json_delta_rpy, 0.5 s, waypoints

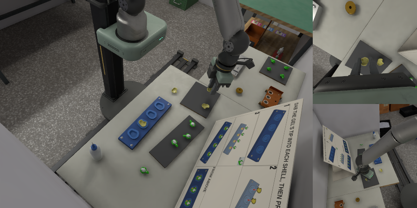R 529 -84 54, 0 0 -100, 66 -75 0, 23. Base. Camera 601 -662 636, -28 52 -81, 80 59 10

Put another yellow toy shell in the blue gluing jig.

{"arm": {"position": {"x": -97.0, "y": -142.0, "z": 8.5}, "rotation": {"roll": 0.2, "pitch": 0.1, "yaw": -18.0}, "grip": 0.18}}
